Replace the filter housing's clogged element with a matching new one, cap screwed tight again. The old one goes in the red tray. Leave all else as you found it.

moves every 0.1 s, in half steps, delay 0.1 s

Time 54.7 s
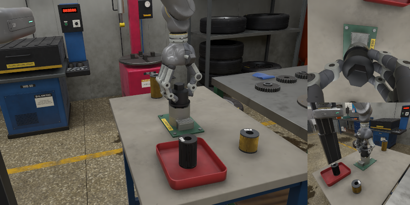C522 R518575459500600500403500474058t500457676i530527677m500538678r470527677e470430418

R498508496500588500500t500508499i500501500m500490499r500501500
R498508496500600500500t500507499
R498506496500604500500t500506499
R498506496500606500500i500501500
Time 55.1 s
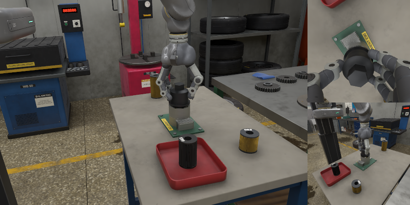C522 R518575459500600500408500540058t500457676i530528678m500539678r470528677e469428423

R498508496500606500500t500507499
R498506496498606500500m500489498r500499500
R498506496498606502500t500508499i500499499m500488498
R498506496500606502500e491496545
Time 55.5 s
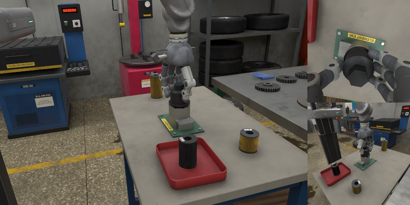C522 R518576459500600500465500594058t500457676i530528678m500539678r470528677e467426431

R498506496500606500500m500489499
R496506496498606500500r500498500
R496506496498606502500
R498506496500606502500
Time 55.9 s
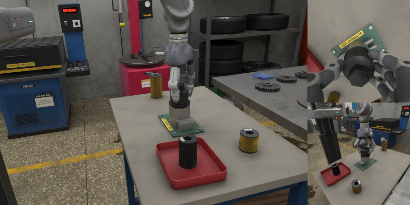C522 R518576459500600500544499590058t500458676i530528677m500540678r470528677e465425440

R496506496500606500500
R496506496498606500500
R496506496498606502500
R496506496500606502500t500506500r500499500
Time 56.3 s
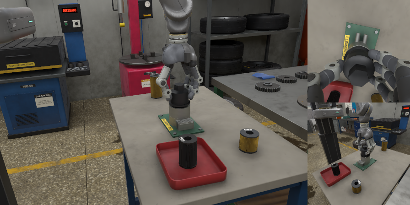C522 R518576459501600500595499531058t500458676i530528677m500540678r470528678e462425449

R496506496500606502500
R496506496500606502500m500489499
R496506496500604502500t500505499i500500501r500500499
R496506496500606502500r500501500
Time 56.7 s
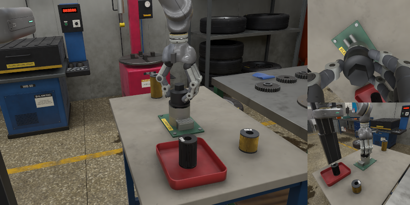C522 R518576459500600500588500453058t500458676i530528677m500539678r470528678e459427458

R496506496500606502500t500505499i500501500m500490499
R496506498500606502500m500489498
R496504498500606500500t500507499m500489499r500499500
R496504500500604500500t500509499i500499500e478530554
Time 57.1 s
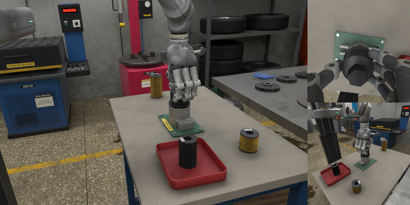C522 R518576459500600500527500404058t500456676i530529677m500538678r470529678e456430468

R496504500500606502500t500512498i500497499m500488498r500498499
R498504500500606502500r500498499
R498504500500606500500
R498504500500606500500
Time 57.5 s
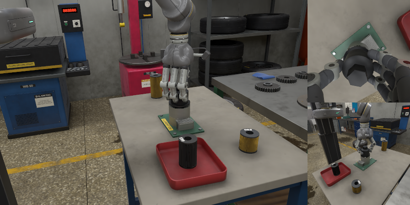C522 R518576459500600500449500414058t500457676i530527677m500538678r470527677e451437479

R498504498500604500500
R498504498500604500500
R500504498500606500500t500510498i500500501
R500504498500602500500
